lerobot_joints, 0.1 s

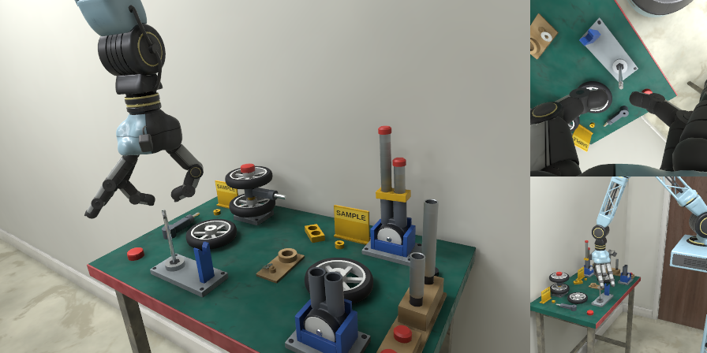R joints -25 41 -6 121 12 19 -127, 570 188 156, 0 0 -100, -72 70 0, 30, tips 0 -28 158, 30 124 157, 0 26 160, -30 122 159. Torso joints 666. Camera 163 -387 420, 74 58 -33, 59 -80 -11
{"j1.pos": -24.8, "j2.pos": 40.6, "j3.pos": -5.5, "j4.pos": 121.2, "j5.pos": 12.1, "j6.pos": 18.6, "j7.pos": -126.8, "grip.pos": 20, "thumb_x.pos": 0.0, "thumb_y.pos": -27.7, "thumb_z.pos": 157.9, "index_x.pos": 30.3, "index_y.pos": 124.4, "index_z.pos": 157.2, "middle_x.pos": 0.0, "middle_y.pos": 25.9, "middle_z.pos": 160.3, "ring_x.pos": -30.3, "ring_y.pos": 122.2, "ring_z.pos": 159.2, "t1.pos": 665.6}

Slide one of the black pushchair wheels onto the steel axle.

{"j1.pos": -24.4, "j2.pos": 41.8, "j3.pos": -5.4, "j4.pos": 119.1, "j5.pos": 11.5, "j6.pos": 19.5, "j7.pos": -127.0, "grip.pos": 33, "thumb_x.pos": 0.0, "thumb_y.pos": -39.7, "thumb_z.pos": 161.9, "index_x.pos": 30.3, "index_y.pos": 124.4, "index_z.pos": 157.2, "middle_x.pos": 0.0, "middle_y.pos": 36.9, "middle_z.pos": 164.3, "ring_x.pos": -30.3, "ring_y.pos": 126.1, "ring_z.pos": 155.4, "t1.pos": 665.5}
